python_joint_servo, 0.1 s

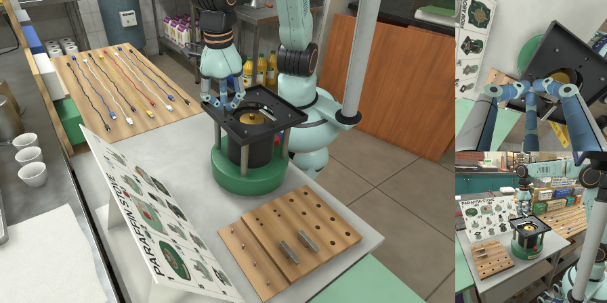R joints -26 9 84 -3 82 -151, 404 193 262, -8 0 -100, -100 5 8, 6, tips 0 -10 144, 10 5 144, -10 6 144. Torso joints 216. Base. Camera 740 706 627, -43 -64 -64, -83 56 0
arm.servo_j([-0.451, 0.162, 1.472, -0.046, 1.424, -2.639])
arm.gripper.move(0.006)
arm.move_thumb(0.000, -0.010, 0.144)
arm.move_index(0.010, 0.005, 0.144)
arm.move_middle(-0.010, 0.006, 0.144)
torso.move(0.216)
base.move(0.000, 0.000, 0.000)

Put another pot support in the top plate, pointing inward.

arm.servo_j([-0.449, 0.164, 1.487, -0.049, 1.409, -2.641])
arm.gripper.move(0.000)
arm.move_thumb(0.000, -0.005, 0.141)
arm.move_index(-0.008, 0.001, 0.134)
arm.move_middle(0.008, 0.001, 0.134)
